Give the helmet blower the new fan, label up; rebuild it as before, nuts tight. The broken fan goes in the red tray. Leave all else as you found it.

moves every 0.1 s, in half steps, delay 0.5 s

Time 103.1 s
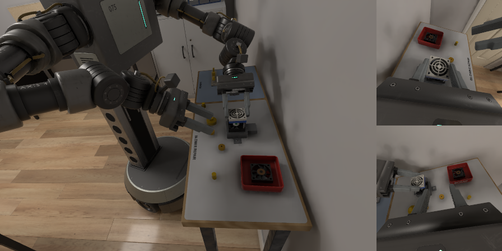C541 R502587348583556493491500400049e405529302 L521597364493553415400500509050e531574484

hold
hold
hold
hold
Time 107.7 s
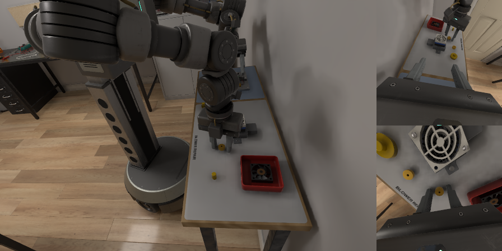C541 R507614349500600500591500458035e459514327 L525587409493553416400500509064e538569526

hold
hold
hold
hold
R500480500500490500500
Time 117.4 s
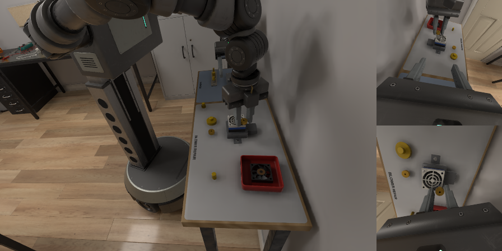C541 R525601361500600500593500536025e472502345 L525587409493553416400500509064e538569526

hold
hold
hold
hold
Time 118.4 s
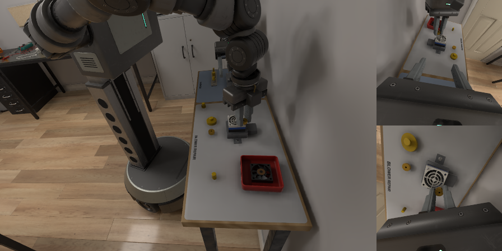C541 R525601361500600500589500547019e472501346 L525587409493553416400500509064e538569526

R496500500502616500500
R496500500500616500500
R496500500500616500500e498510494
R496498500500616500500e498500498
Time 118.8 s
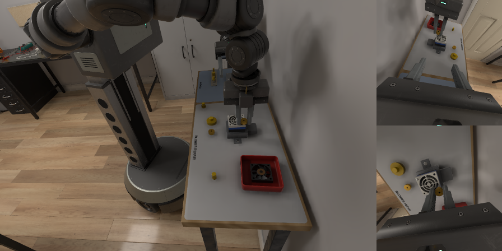C541 R525601361500600500597500475019e471506343 L525587409493553416400500509064e538569526

R496500500500616500500e498498498
R496500500500616500500e498494500
R496500500500618500500
R496500502500618500500e498500498
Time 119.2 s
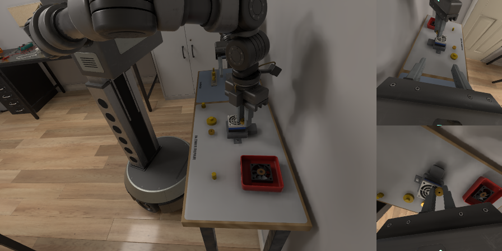C541 R526601361500600500547500412019e471511341 L525587409493553416400500509064e538569526

R496500502502616500500e500498500
R496500502502616500500e500494502
R496500502502618500500
R496500502502616500500e500498500
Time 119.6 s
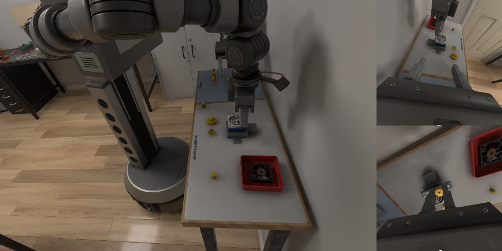C541 R526601361500600500466500406019e471511341 L525587409493553416400500509064e538569526

R496500502502616500500
R496500502500616500500e500498500
R498500502500618500500e500500500
R498500502500618500500e500496502
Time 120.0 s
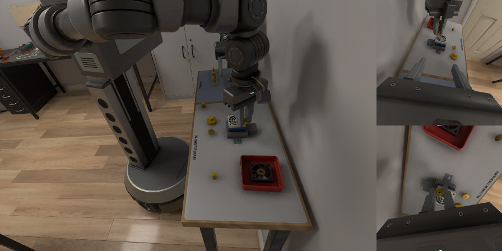C541 R526601360500600500407500463019e471511341 L525587409493553416400500509064e538570526

R498500502500616500500e500502500
R498500502500616500500e498500498
R498500502500616500500e498494500
R498500500500618500500e500500500
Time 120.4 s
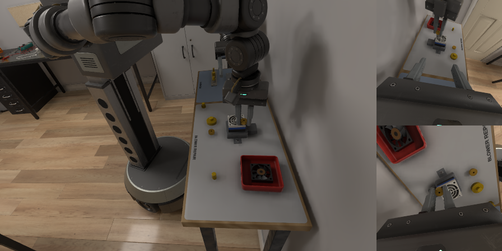C541 R525601361500600500410500543019e471512340 L525587409493553416400500509064e538569526

R498500500500618500500
R498500500500608500500
R498500500500570500500
R498500500500530500500
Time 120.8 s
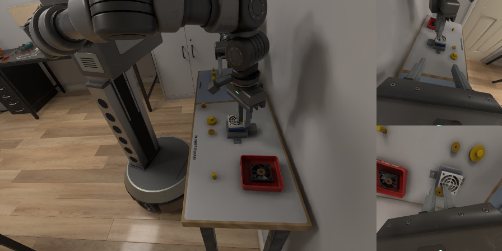C541 R525601361500600500472500596019e471512341 L525587409493553416400500509064e538570526

hold
hold
R498500500500498500510
R498500500500498500507
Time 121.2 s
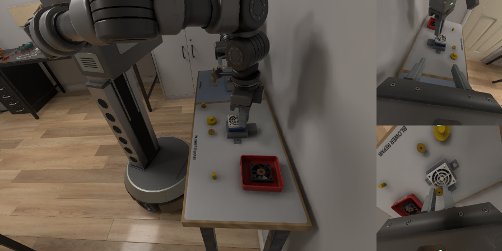C541 R525601361500600500551500586019e471514340 L525587409493553416400500509064e538570526

hold
hold
R500500500500492500500e500492502
R500500500500454500500e500480506
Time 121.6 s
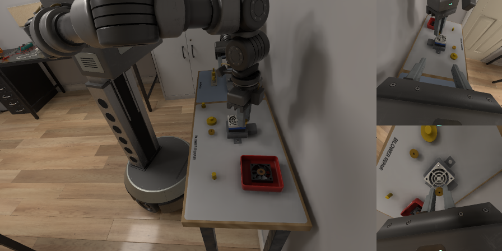C541 R525601361500600500562500578019e471515340 L525587409493553416400500509064e538569526

R500498500500410500500
R500498500500388498500
R500500502500384500500
R500500500500384500500
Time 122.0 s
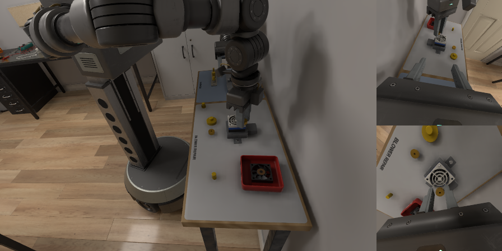C541 R525601361500600500561500579026e471515340 L525587409493553416400500509064e538570526

R500498500500384500500e501472512
R500498500500384500500
R500498500500382500500
R500500500500382500500e500488506
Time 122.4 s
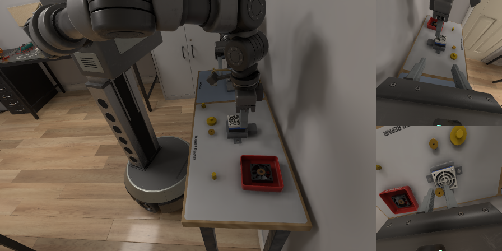C541 R525601361500600500504500600026e471511341 L525587409493553416400500509064e538570526

R500500500500382500500e500496502
R500500500500384500500
R500500500500382500500e500504498
R500498500500384500500
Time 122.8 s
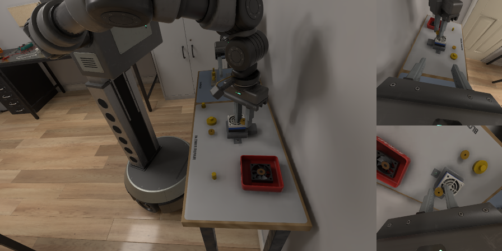C541 R525601361500600500429500570026e471506343 L525587409493553416400500509064e538569526

R500500500500384500500e498500498
R500500498500382498500e498498498
R500500500500382500500e498500498
R500498500500382500500e500502498
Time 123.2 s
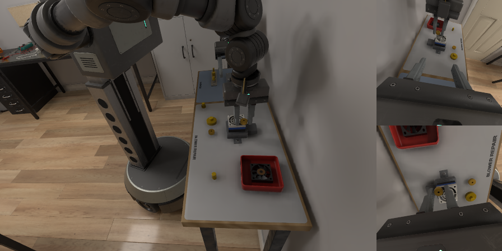C541 R525601361500600500400500493026e472504344 L525587409493553416400500509064e538569526

R500500502500382500500
R500500500500382500500e500500500
R500500500500384500500e498502498
R500500500500382500500e498502498
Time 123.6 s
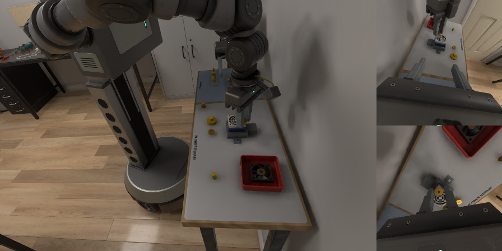C541 R525601361500600500438500422026e471504344 L525587409493553416400500509064e538570526

R498500500500382500500e498500498
R500498500500382500500e500498500
R500498500500384500500e500500500
R500500500500384500500e500500500
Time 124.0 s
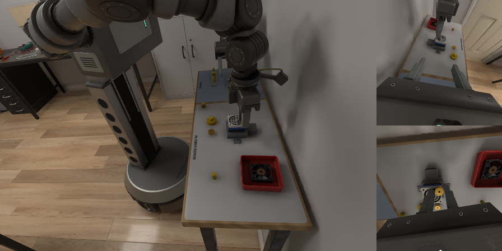C541 R525601361500600500517500401026e472504344 L525587409493553416400500509064e538569526

R500500500500384500500e500500500
R500500500500382500500
R500500500500390500500
R498500500500430500500
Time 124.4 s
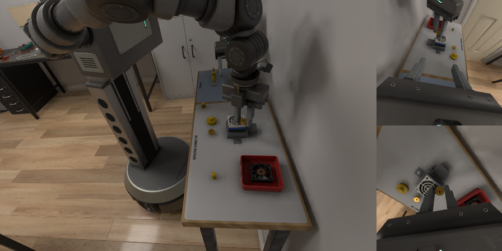C541 R525601361500600500585500447026e471504344 L525587409493553416400500509064e538569526

R498500500500472500500
hold
R500498500500500500474
hold
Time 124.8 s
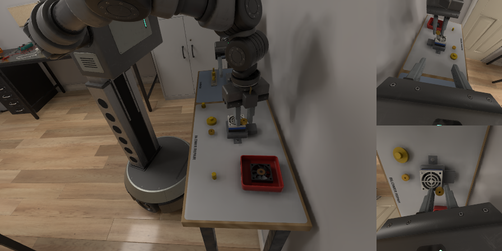C541 R525601361500600500596500526026e472503345 L525587409493553416400500509064e538569526

hold
R500500500
hold
hold
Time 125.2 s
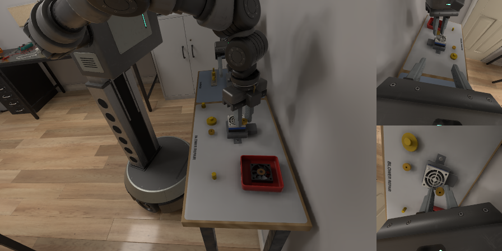C541 R525601361500600500589500547026e472501346 L525587409493553416400500509064e538569526

hold
hold
R498500498500546500500
R498500498500594500500
R498500498500616500500
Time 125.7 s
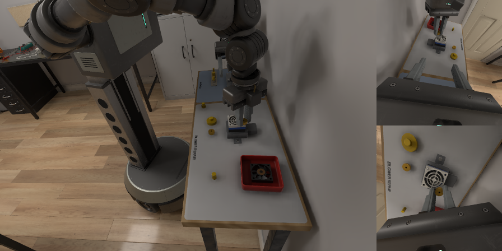C541 R525601361500600500588500547019e472501346 L525587409493553416400500509064e538569526

R498500498500618500500
R498500498500618500500
R496500498500620500500
R496500498500620500500
R496500498500620500500
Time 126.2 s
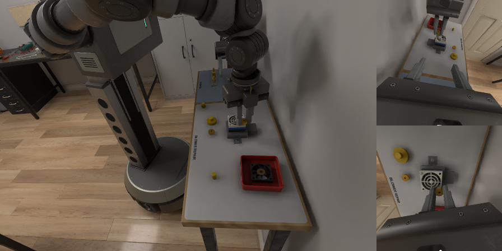C541 R525601361500600500600500507019e471503345 L525587409493553416400500509064e538570526

R496500498500618500500e498510494
R494500500500620500500e498504496
R494500500500618500500e498494500
R494500500500618500500
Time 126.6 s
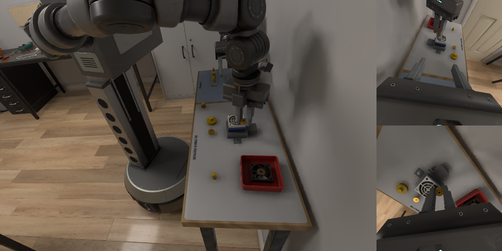C541 R526601361500600500572500431019e471509342 L525587409493553416400500509064e538569526

R494500500500618500500e500498500
R494500502502618500500e500498500
R494500502502618500500e500498500
R494500502502620500500e500504498
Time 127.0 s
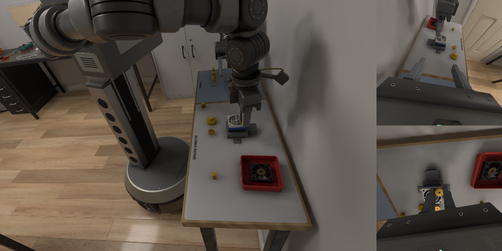C541 R526601361500600500496500400019e471512340 L525587409493553416400500509064e538570526

R496500502502618500500e500500500
R496500502502618500500e500504498
R496500502502620500500e500504498
R496502502502620500500e500498500
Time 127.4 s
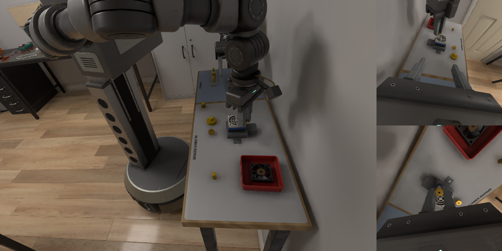C541 R526601360501600499424500435019e471511341 L525587409493553416400500509064e538569526

R498500502502618500500e500500500
R498500502502616500500e498498498
R498500502500616500500e498500498
R498502502500618500500e500500500
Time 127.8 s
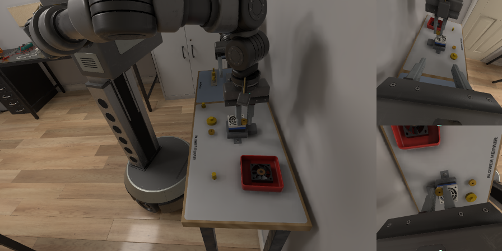C541 R525601360500600499401500513019e471512341 L525587409493553416400500509064e538570526

R498502502500618500500e500506498
R500502502500618500500e500502500
R500502500500618500500
R500502500500608500500e498512494
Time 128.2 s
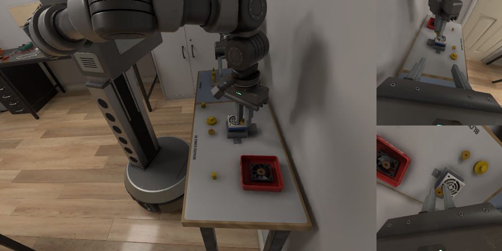C541 R525601361500600500444500583019e471511341 L525587409493553416400500509064e538570526

R500502500500570500500
R500502500500528500500
hold
hold
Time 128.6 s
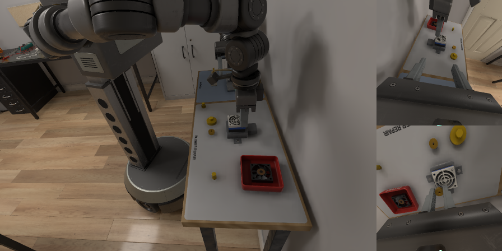C541 R525601361500600500524500597019e471512341 L525587409493553416400500509064e538570526

R500502500500500500510
R500502500500500500507
hold
hold
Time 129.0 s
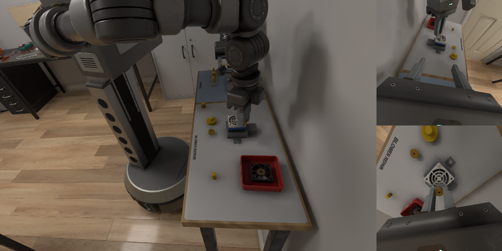C541 R525601361500600500562500579019e471513340 L525587409493553416400500509064e538570526

R500498500500492498500
R500498500500452500500
R498498500500410500500
R500500500500388500500e500472510
R500500500500384500500
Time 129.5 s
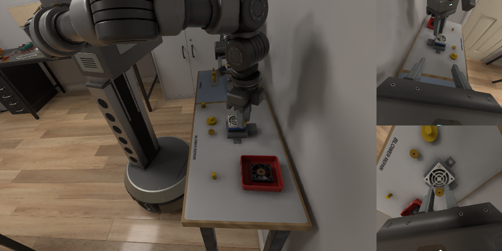C541 R525602361499600500562500579026e471514340 L525587409493553416400500509064e538570526

R500498500500384500500
R498500500500382500500
R500500500500382500500e503476514
R500500500500384500500e500484508
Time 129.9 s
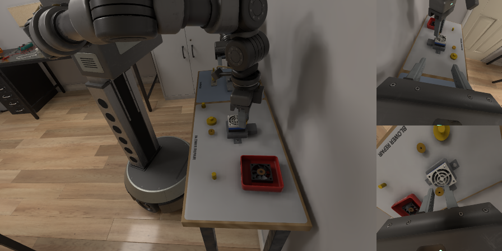C541 R525601361500600500534500594026e471512341 L525587409493553416400500509064e538570526

R500498500500382500500
R498500500500384500500e500498500
R500500500500382500500e500504498
R500500500500384500500
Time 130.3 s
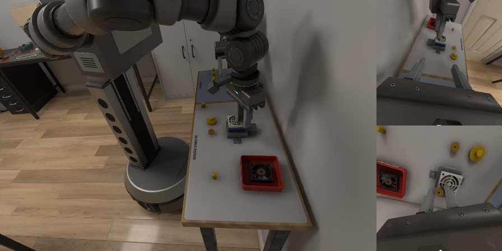C541 R525601361500600500453500588026e471507343 L525587409493553416400500509064e538570526

R500500498500384500500e498500498
R500498500500384498500e500502498
R500500500500382500500e500504498
R500500498500384500500e500500500
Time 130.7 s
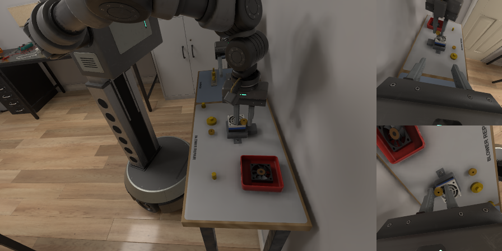C541 R525601361500600500403500524026e471504344 L525587409493553416400500509064e538569526

R500500500500384500500e500500500
R500500500500384500500e498500498
R498500500500382500500e500500500
R500500500500384500500e500500500
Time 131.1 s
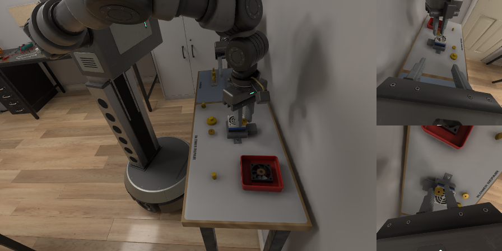C541 R525601361500600500417500444026e471504344 L525587409493553416400500509064e538570526

R500498500500384500500e500500500
R500498500500384500500
R500500500500382500500e498500498
R500500502500382500500
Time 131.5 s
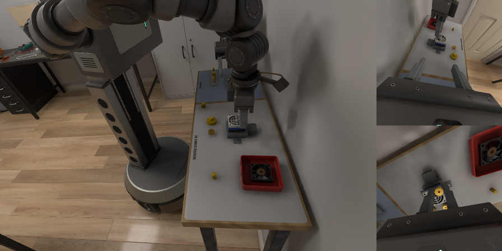C541 R525601361500600500486500401026e471505344 L525587409493553416400500509064e538570526

R500500500500384500500e498500498
R500498500500384500500
R498500500500382500500
R500498500500390500500
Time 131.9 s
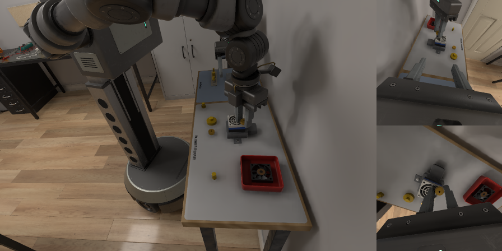C541 R525601361500600500563500423026e472504344 L525587409493553416400500509064e538570526

R498500502500428500500
R500500500500472500500
hold
R500500498500500500474
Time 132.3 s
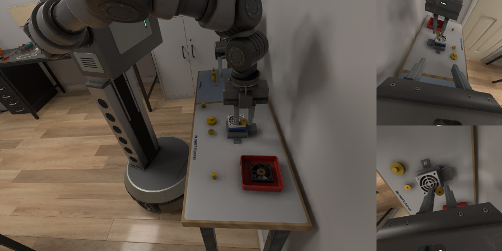C541 R525601361500600500600500495026e472503345 L525587409493553416400500509064e538570526

hold
hold
hold
hold
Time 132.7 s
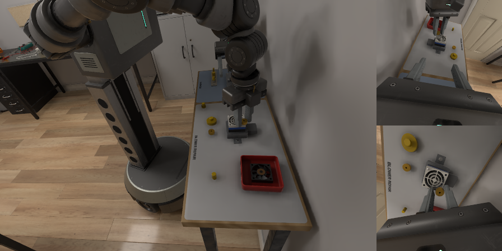C541 R525601361500600500588500547026e472500347 L525587409493553416400500509064e538570526

hold
R498500500500548500500
R498500500500594500500
R498500500502616500500
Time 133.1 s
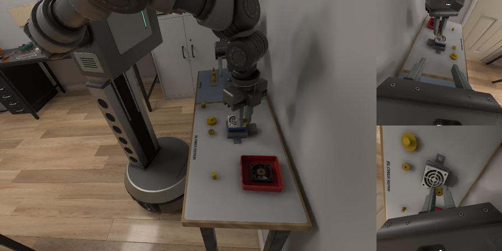C541 R525601361500600500588500547018e472500347 L525587409493553416400500509064e538570526

R498500500502618500500
R498500500500618500500
R496500500500618500500
R496500500502618500500
R496500500502618500500
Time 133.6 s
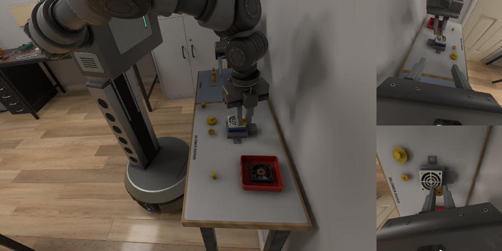C541 R525601361500600500600500507018e472502345 L525587409493553416400500509064e538570526

R496500500500618500500e500520492
R496500500500618500500e500506498
R496500500502618500500
R496500500502620500500e500504498
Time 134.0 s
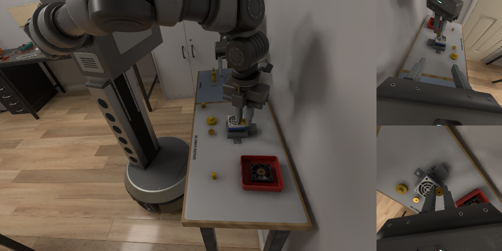C541 R526601361500600500572500431018e471508342 L525587409493553416400500509064e538570526

R496500500502618502500e500494502
R496500500502616500500e500498500
R496500502500616500500e500500500
R496500502500616500500e500500500
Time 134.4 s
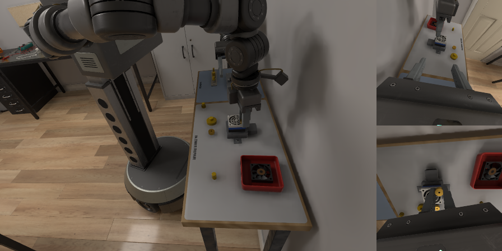C541 R526601361501600500497500400018e471511341 L525587409493553416400500509064e538569526

R496500502502618500500e500500500
R496500502502618500500e500500500
R496500502502616500500e500498500
R496500502500616500500
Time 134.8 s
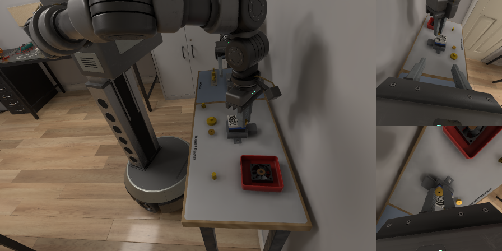C541 R526601361500600500423500436018e471512340 L525587409493553416400500509064e538569526

R496500502500618500500e500500500
R498500502502618500500e500500500
R498500502500616500500e500496502
R498500502500616500500e498500498
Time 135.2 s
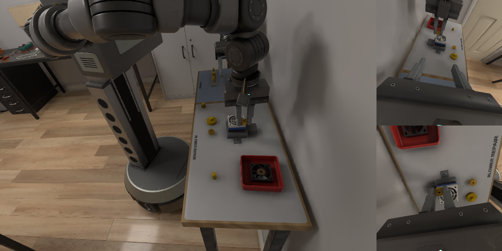C541 R525601361500600500401500514018e471512341 L525587409493553416400500509064e538570526

R498500502500616500500e498500498
R498500500500618500500
R498500500500618500500e500518494
R498500500502610500500e498504496
